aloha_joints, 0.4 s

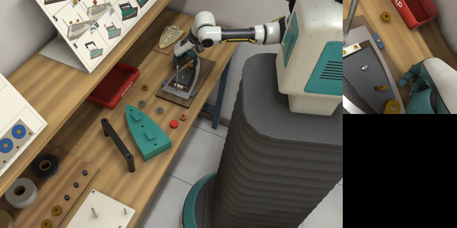R joints -16 31 109 23 -66 8, 330 -378 55, -21 -8 -97, 98 3 -22, 37, tips 15 11 124, 15 82 125, 6 43 74, -10 40 66, -22 40 58. Torso joints 457. Base. Camera 277 642 1035, 7 -61 -79, -99 -12 1
[-0.284, 0.544, 1.896, 0.395, -1.152, 0.131, 0.39, 0.015, 0.011, 0.124, 0.015, 0.082, 0.125, 0.006, 0.043, 0.074, -0.010, 0.040, 0.066, -0.022, 0.040, 0.058, 0.457, 0.000, 0.000, 0.000]

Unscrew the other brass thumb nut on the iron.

[-0.165, 0.493, 1.808, 0.384, -1.193, 0.067, 0.37, 0.015, 0.012, 0.125, 0.016, 0.082, 0.125, 0.006, 0.043, 0.075, -0.010, 0.040, 0.066, -0.021, 0.040, 0.060, 0.457, 0.000, 0.000, 0.000]
